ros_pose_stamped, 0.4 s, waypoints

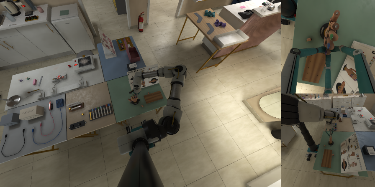R 449 -129 207, 3 3 -100, 97 -25 2, 9, tips 0 -12 199, 9 6 199, -9 5 198. Base. Camera 30 -28 1233, 38 -13 -92, -34 -94 0
pose: {position: {x: 0.4489, y: -0.1291, z: 0.2075}, orientation: {x: -0.789, y: -0.614, z: -0.021, w: 0.005}}
gripper: {position: 0.0091}
thumb: {thumb_x: 0.0000, thumb_y: -0.0121, thumb_z: 0.1988}
index: {index_x: 0.0090, index_y: 0.0057, index_z: 0.1989}
middle: {middle_x: -0.0088, middle_y: 0.0052, middle_z: 0.1984}
base: {forward: 0.0000, left: 0.0000, turn_left: 0.000}

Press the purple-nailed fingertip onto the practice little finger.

pose: {position: {x: 0.4486, y: -0.1287, z: 0.2094}, orientation: {x: -0.786, y: -0.618, z: -0.018, w: 0.005}}
gripper: {position: 0.0000}
thumb: {thumb_x: 0.0000, thumb_y: 0.0015, thumb_z: 0.1939}
index: {index_x: -0.0070, index_y: -0.0078, index_z: 0.1914}
middle: {middle_x: 0.0062, middle_y: -0.0048, middle_z: 0.1920}
base: {forward: 0.0001, left: -0.0004, turn_left: 0.000}
